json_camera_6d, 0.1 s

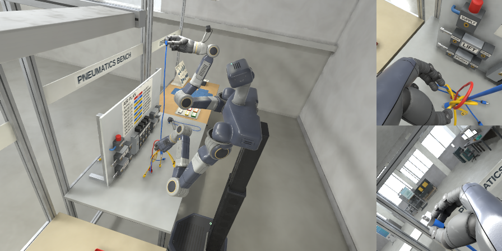R -100 -414 1015, -78 26 -57, -60 -57 56, 9, tips 14 34 124, 23 59 124, 6 59 125, -10 43 56, -22 42 51. L -165 122 1302, -19 26 95, 85 -45 29, 40, tips 15 -20 124, 23 -75 125, 6 -74 125, -10 -40 66, -22 -39 60. Base. Camera 2047, 14 -82 -55
{"right": {"position": [-0.100, -0.414, 1.015], "rotation": [0.182, -0.779, -0.601, -0.602, -0.571, 0.558], "gripper": 0.009, "thumb": [0.014, 0.034, 0.124], "index": [0.023, 0.059, 0.124], "middle": [0.006, 0.059, 0.125], "ring": [-0.010, 0.043, 0.056], "little": [-0.022, 0.042, 0.051]}, "left": {"position": [-0.165, 0.122, 1.302], "rotation": [-0.500, -0.855, 0.135, 0.846, -0.449, 0.288], "gripper": 0.040, "thumb": [0.015, -0.020, 0.124], "index": [0.023, -0.075, 0.125], "middle": [0.006, -0.074, 0.125], "ring": [-0.010, -0.040, 0.066], "little": [-0.022, -0.039, 0.060]}, "base": [0.000, 0.000, 0.000]}

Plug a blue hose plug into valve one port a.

{"right": {"position": [-0.099, -0.414, 1.014], "rotation": [0.183, -0.778, -0.601, -0.601, -0.572, 0.558], "gripper": 0.000, "thumb": [0.019, 0.060, 0.114], "index": [0.022, 0.048, 0.120], "middle": [0.006, 0.047, 0.119], "ring": [-0.010, 0.043, 0.056], "little": [-0.021, 0.041, 0.051]}, "left": {"position": [-0.166, 0.126, 1.317], "rotation": [-0.500, -0.855, 0.135, 0.846, -0.449, 0.288], "gripper": 0.040, "thumb": [0.015, -0.020, 0.124], "index": [0.023, -0.075, 0.125], "middle": [0.006, -0.074, 0.125], "ring": [-0.010, -0.041, 0.066], "little": [-0.021, -0.040, 0.060]}, "base": [0.000, 0.000, 0.000]}
